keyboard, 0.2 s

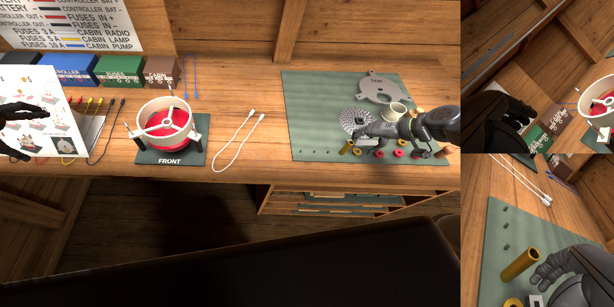R 442 562 356, 0 100 0, -79 0 62, 42, tips 13 12 104, 20 66 105, 5 67 105, -8 34 55, -18 33 50. L -411 344 242, 16 91 39, -33 42 -84, 81, tips 13 10 103, 18 -89 104, 3 -90 105, -11 -90 102, -24 -88 86. Base. Camera 1446, 0 87 50, 100 0 0

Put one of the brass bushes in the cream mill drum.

R> f8 x1
